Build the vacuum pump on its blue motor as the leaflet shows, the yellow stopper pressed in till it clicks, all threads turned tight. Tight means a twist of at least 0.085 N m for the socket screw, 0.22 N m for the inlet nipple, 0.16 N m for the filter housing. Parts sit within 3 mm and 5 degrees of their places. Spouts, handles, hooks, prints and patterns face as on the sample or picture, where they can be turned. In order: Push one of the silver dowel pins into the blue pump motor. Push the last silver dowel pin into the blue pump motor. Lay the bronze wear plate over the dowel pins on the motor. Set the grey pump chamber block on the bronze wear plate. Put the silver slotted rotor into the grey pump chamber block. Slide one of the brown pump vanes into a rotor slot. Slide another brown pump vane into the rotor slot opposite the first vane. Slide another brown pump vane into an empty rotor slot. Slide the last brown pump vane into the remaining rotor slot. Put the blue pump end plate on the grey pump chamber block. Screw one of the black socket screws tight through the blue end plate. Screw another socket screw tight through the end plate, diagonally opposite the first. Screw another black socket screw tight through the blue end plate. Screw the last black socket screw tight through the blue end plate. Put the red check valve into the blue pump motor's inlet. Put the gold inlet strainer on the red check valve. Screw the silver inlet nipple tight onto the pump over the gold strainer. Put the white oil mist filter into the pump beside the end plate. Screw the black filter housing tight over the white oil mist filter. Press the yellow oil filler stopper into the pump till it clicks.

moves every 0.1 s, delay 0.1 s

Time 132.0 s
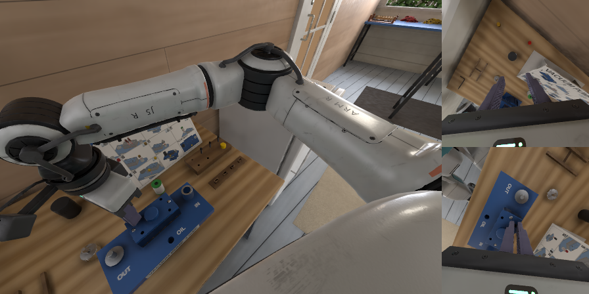C545 R447597286500600500412500548007e515528318 L385559308500600500500500600054e381510236

R499500500500559500500
R499500500501558501500
R499500500501558501500
R499500500500558501500e499492498
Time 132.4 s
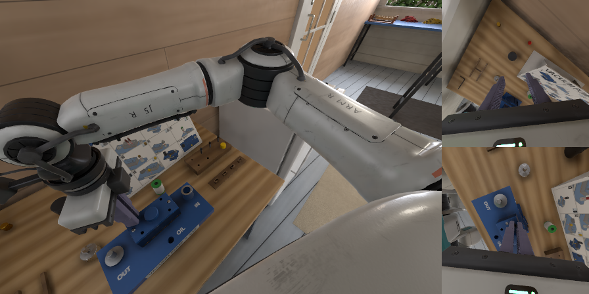C545 R447597286500600501492499600007e515526317 L385559308500600500500500600054e381510236

R499500500500558501500
R499500501500558500500
R499500501500558500500
R499500501501559500500
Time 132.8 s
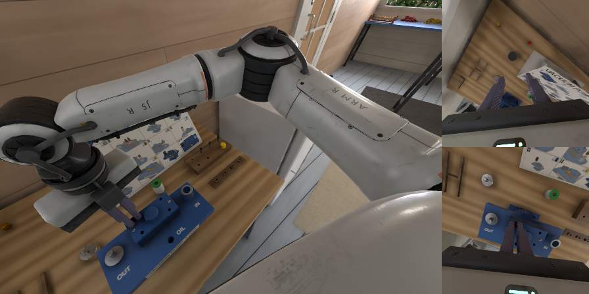C545 R447597286501600500563500578007e515523317 L385558308500600500500500600054e381510236

R499500501501559500500
R499500501501558500500
R500500501501558500500
R500500501501558500500
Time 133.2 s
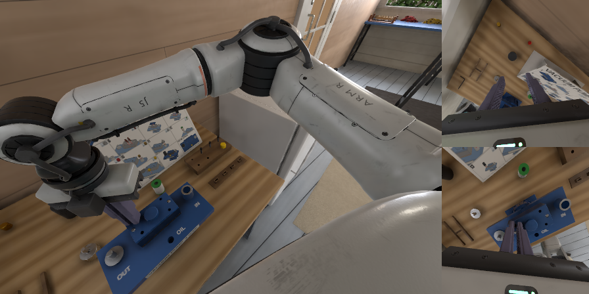C545 R447597286501600500600499491007e515519316 L385558308500600500500500600054e381510236

R500500501501558500500
R500500501501554500500
R500500501501534500500
R500500501500513500500
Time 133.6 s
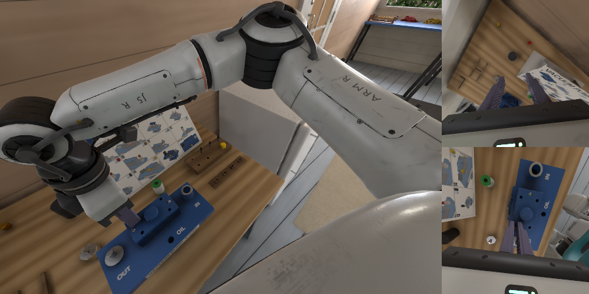C545 R447597286500600500569500427007e515516315 L385558308500600500500500600054e381510236

hold
hold
R500500501500499500510
hold
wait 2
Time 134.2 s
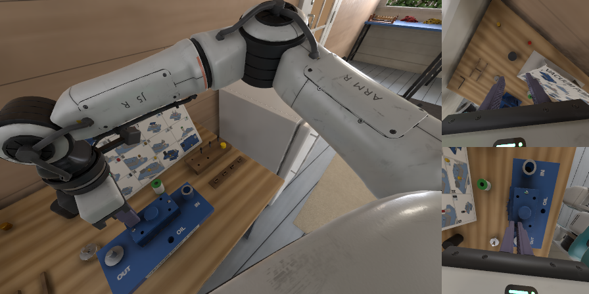C545 R447597286500600500567500426007e515516315 L385558308500600500500500600054e381510236

R500500500500496500500
R500500499500476500500
R500500499500454500500
R500500500500444500500
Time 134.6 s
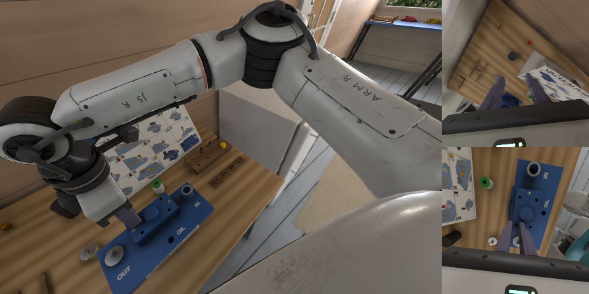C545 R447597286500600500578500437017e515517315 L385558308500600500500500600054e381510236

R500500500500442500500
R500500500500442500500
R500501500500442500500
R500500500500441500500
